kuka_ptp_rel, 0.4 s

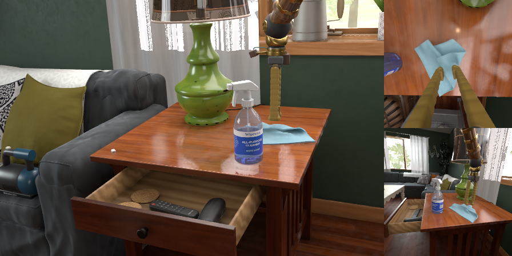R joints -38 50 81 2 51 -61, 807 629 713, -3 1 -100, 99 13 -3, 30. Camera -645 274 1188, 85 41 -33, 41 -91 -7

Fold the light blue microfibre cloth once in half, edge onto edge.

PTP_REL {A1 -0.47, A2 0.03, A3 1.47, A4 -1.58, A5 -1.59, A6 -12.97}
